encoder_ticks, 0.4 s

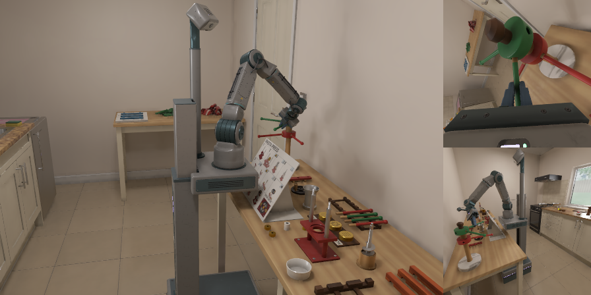R joints -56 33 -39 113 84 67 111, 453 361 287, -10 75 -66, 53 -52 -67, 11. Torso joints 608. Base. Camera -287 -1566 760, 19 94 -29, 98 -19 1
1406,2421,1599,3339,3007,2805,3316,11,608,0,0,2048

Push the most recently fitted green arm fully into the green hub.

1340,2391,1568,3344,2956,2689,3331,0,608,0,0,2048
